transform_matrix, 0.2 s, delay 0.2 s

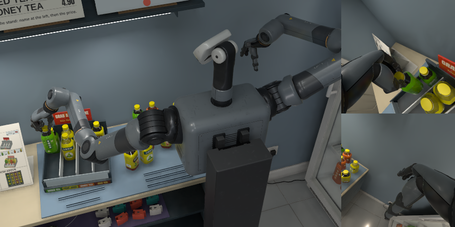R 441 -298 497, 0 0 -100, 100 -1 0, 96, tips 17 -13 122, 29 106 123, 6 107 125, -18 107 121. L 584 620 244, 0 0 -100, -29 -96 0, 19, tips 17 -29 123, 25 -64 124, 6 -64 124, -14 -43 56. Camera -858 414 1476, 73 -19 -66, -28 -96 -3
right matrix: 0.006 1.000 0.003 0.441 1.000 -0.006 -0.002 -0.298 -0.002 0.003 -1.000 0.497; gripper: 0.096; thumb: 0.017 -0.013 0.122; index: 0.029 0.106 0.123; middle: 0.006 0.107 0.125; ring: -0.018 0.107 0.121
left matrix: 0.958 -0.288 0.003 0.584 -0.288 -0.958 0.001 0.620 0.002 -0.002 -1.000 0.244; gripper: 0.019; thumb: 0.017 -0.029 0.123; index: 0.025 -0.064 0.124; middle: 0.006 -0.064 0.124; ring: -0.014 -0.043 0.056

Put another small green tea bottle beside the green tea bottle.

right matrix: 0.006 1.000 0.004 0.441 1.000 -0.006 -0.001 -0.299 -0.001 0.004 -1.000 0.497
left matrix: 0.957 -0.292 0.004 0.584 -0.292 -0.957 0.005 0.619 0.002 -0.005 -1.000 0.241; gripper: 0.004; thumb: 0.019 -0.052 0.115; index: 0.024 -0.052 0.120; middle: 0.006 -0.052 0.119; ring: -0.013 -0.043 0.056
